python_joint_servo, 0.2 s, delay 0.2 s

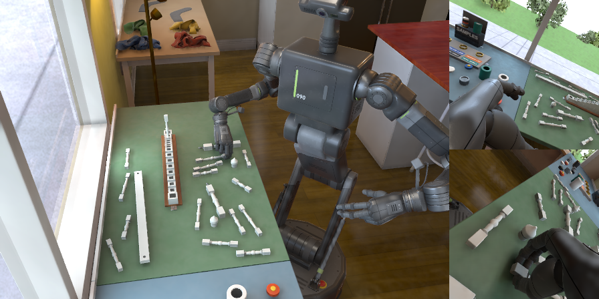R joints -47 12 38 126 70 -77 -80, 125 -339 817, 6 -4 -100, 60 80 0, 15, tips 15 32 125, 24 61 125, 6 61 125, -10 40 66, -21 39 59. L joints -6 61 13 105 120 -66 8, 365 298 1076, -22 -84 -50, -97 25 0, 96, tips 15 12 123, 23 -106 124, 6 -106 125, -10 -40 66, -22 -39 60. Torso joints 377. Base. Camera 1276 499 1893, -65 -48 -59, -59 81 0
right.servo_j([-0.828, 0.206, 0.664, 2.200, 1.219, -1.341, -1.399])
right.gripper.move(0.015)
right.move_thumb(0.015, 0.032, 0.125)
right.move_index(0.024, 0.061, 0.125)
right.move_middle(0.006, 0.061, 0.125)
right.move_ring(-0.010, 0.040, 0.066)
right.move_little(-0.021, 0.039, 0.059)
left.servo_j([-0.102, 1.064, 0.235, 1.833, 2.093, -1.158, 0.139])
left.gripper.move(0.096)
left.move_thumb(0.015, 0.012, 0.123)
left.move_index(0.023, -0.106, 0.124)
left.move_middle(0.006, -0.106, 0.125)
left.move_ring(-0.010, -0.040, 0.066)
left.move_little(-0.022, -0.039, 0.060)
torso.move(0.377)
base.move(0.000, 0.000, 0.000)

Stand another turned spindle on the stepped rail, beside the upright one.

right.gripper.move(0.000)
right.move_thumb(0.016, 0.042, 0.122)
right.move_index(0.023, 0.054, 0.124)
right.move_middle(0.006, 0.056, 0.124)
right.move_ring(-0.010, 0.040, 0.065)
left.move_little(-0.021, -0.039, 0.059)
